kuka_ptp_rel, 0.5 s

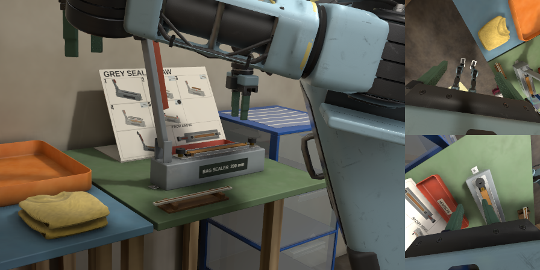R joints 31 125 -53 113 116 -46 138, 253 -598 164, 1 0 -100, -55 84 -1, 42. L joints 119 9 -71 76 -85 112 -110, 496 20 380, 0 0 -100, 0 -100 0, 110. Torso joints 464. Base. Camera 177 868 441, 12 -97 -23, -99 -13 4

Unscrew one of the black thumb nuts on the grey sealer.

R: PTP_REL {A1 -1.95, A2 -0.38, A3 -8.36, A4 3.40, A5 -2.72, A6 10.40, A7 8.59}
R: GRIP(39.3)
L: PTP_REL {A1 -0.01, A2 0.00, A3 -0.01, A4 -0.06, A5 -0.02, A6 -0.01, A7 -0.06}
